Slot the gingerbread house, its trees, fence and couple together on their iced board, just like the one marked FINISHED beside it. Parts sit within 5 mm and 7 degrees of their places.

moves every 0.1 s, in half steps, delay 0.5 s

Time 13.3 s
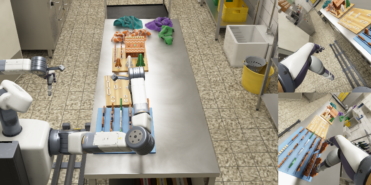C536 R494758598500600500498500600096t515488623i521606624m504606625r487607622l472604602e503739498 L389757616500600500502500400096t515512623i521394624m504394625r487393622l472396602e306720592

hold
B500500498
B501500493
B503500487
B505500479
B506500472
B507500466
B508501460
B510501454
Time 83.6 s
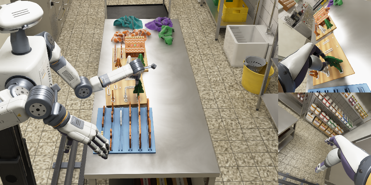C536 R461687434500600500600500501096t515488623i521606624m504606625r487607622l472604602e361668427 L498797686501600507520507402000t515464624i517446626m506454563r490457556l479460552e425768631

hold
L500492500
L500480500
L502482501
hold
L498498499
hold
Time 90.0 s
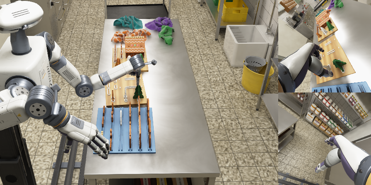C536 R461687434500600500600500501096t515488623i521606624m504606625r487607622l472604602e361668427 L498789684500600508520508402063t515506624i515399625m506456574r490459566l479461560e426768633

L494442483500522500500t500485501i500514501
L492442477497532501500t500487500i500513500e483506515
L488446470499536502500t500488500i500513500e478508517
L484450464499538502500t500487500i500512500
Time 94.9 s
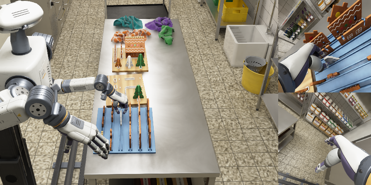C536 R461687434500600500600500501096t515488623i521606624m504606625r487607622l472604602e361668427 L477812632500600500400500498005t515467624i516437625m506457574r490460566l478461560e372775642

Lt500498500
Lt500497499i500503499
Lt501493497i501507497m500500497r500500498l501500498
Lt501489496i502510496r500500497
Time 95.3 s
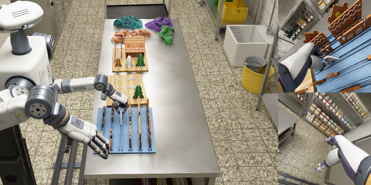C536 R461687434500600500600500501096t515488623i521606624m504606625r487607622l472604602e361668427 L477812632500600500400500498000t515464624i516441625m506457574r490460566l478461560e372775642

L500498500m500500497l501500497
L500482500m500500497r500500497
L499462502500498500500m500500497r500500497l501500498
L500444504500490500500m500500497l500500498
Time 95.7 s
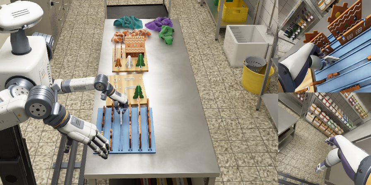C536 R461687434500600500600500501096t515488623i521606624m504606625r487607622l472604602e361668427 L477811631500600500400500498000t515463624i516443625m506457574r490460566l478461560e372775642

L501436509500480500500m500500497r500500497l500500498
L501436513500470500500
L501442520500464500500m500500497r500499497l500499498
L501446524500460500500
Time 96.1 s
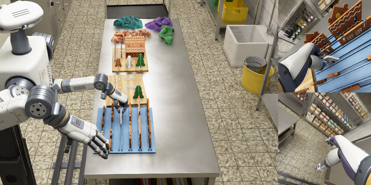C536 R461687434500600500600500501096t515488623i521606624m504606625r487607622l472604602e361668427 L477809632500600500400500498000t515462624i516444625m507456570r490460562l479461556e372775642

L502450529502460501500m500500497l500499498
L501452535502460501500m500499498r499499499e537504489
L501454537500460500500e538500506
L501456541500460500500e540496518
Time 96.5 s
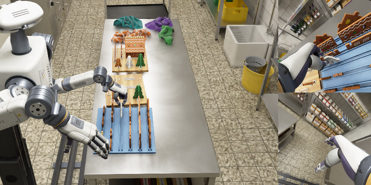C536 R461687434500600500600500501096t515488623i521606624m504606625r487607622l472604602e361668427 L477796634500600500402500481000t515462624i516444625m507456567r491460559l479460554e375776640

L502460544500460500500r500499499l500499499e543498510
L503464548502460501500
L503466548502460501500
L502470550502462501500
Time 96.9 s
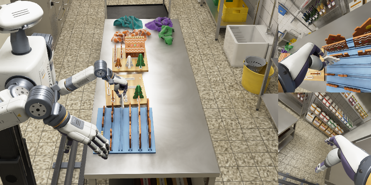C536 R461687434500600500600500501096t515488623i521606624m504606625r487607622l472604602e361668427 L477786640500600500411500454000t515462624i516444625m507455563r490459557l479459552e382778635

L503474553501460498500
L502478556501460498500
L502482556502462501500e542494493
L501488558502460501500
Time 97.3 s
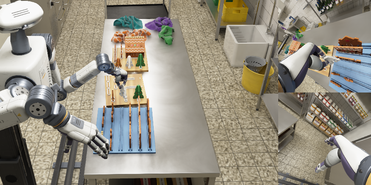C536 R461687434500600500600500501096t515488623i521606624m504606625r487607622l472604602e361668427 L477778650501600501428501430000t515462624i516444625m507455563r490458556l478458551e391777637

L503496557500460500500
L503504557501462498500
L503510559503460499500
L501524552502460501500
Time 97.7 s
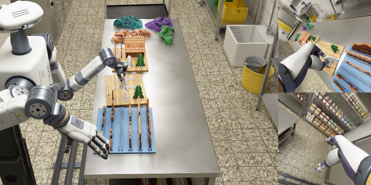C536 R461687434500600500600500501096t515488623i521606624m504606625r487607622l472604602e361668427 L478772661501600501451502413000t515462624i516444625m507455563r490458556l478458551e399776636

L502534546500460500500t502490497r500499500
L500542532500464500500e506498507
L501546524503470499500e500500506
L501548515503478499500e495502496
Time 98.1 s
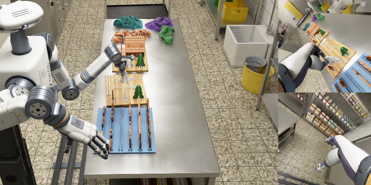C536 R461687434500600500600500501096t515488623i521606624m504606625r487607622l472604602e361668427 L478772675501600502482502402000t515462624i516444625m507455563r490458556l478458551e408774636

L500544506500486500500
L499526502
hold
hold
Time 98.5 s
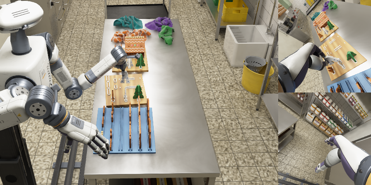C536 R461687434500600500600500501096t515488623i521606624m504606625r487607622l472604602e361668427 L479779682500600502505502400000t516462624i516443625m507455563r490457556l478458551e411774636

hold
Ll501501501
hold
hold
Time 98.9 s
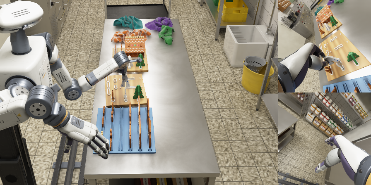C536 R461687434500600500600500501096t515488623i521606624m504606625r487607622l472604602e361668427 L479787683500600502514502401000t516462624i516443625m507455563r490457556l478458551e410774635

Ll501501501
hold
Ll501501501
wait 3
L500506500501498498500
L500512500
L498514499
L498514499
L500512500
L500508500
L500504500
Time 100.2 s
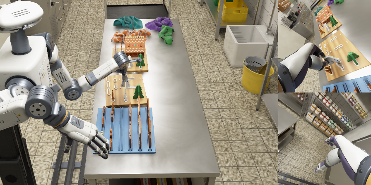C536 R461687434500600500600500501096t515488623i521606624m504606625r487607622l472604602e361668427 L479787683501600503514503401000t516462624i516443625m507455563r490457556l479460552e410774634

hold
hold
hold
L500512500
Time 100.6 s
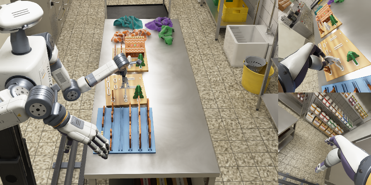C536 R461687434500600500600500501096t515488623i521606624m504606625r487607622l472604602e361668427 L478790683501600503515503401000t516462624i516443625m507455563r490457556l479460552e408775633

L500524500500498500500
L500528500
L500526500
L500524500
L500520500
